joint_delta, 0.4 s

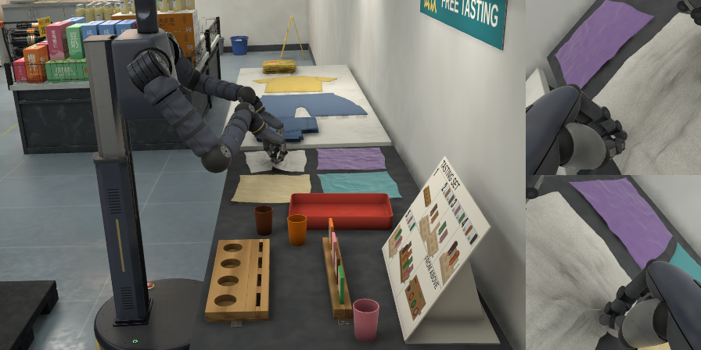R joints 34 10 -67 104 3 -86 58, 456 57 40, 1 0 -100, 98 21 1, 0, tips 11 49 119, 20 40 122, 4 55 124, -12 44 120, -28 49 109. L joints 18 58 -44 118 32 -55 36, 464 237 39, 1 0 -100, -95 31 -1, 0, tips 15 -44 124, 22 -52 126, 4 -49 124, -12 -50 122, -28 -51 109. Torso joints 736. Base. Camera 345 -2119 785, 3 94 -35, 100 -5 -4

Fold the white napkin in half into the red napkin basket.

R502500502506502492498500t507513493i499491495m500495498r500500500l500500500 L501501503506500492506500t499498499i499502499m499498501r500499500l500499500 B500500500
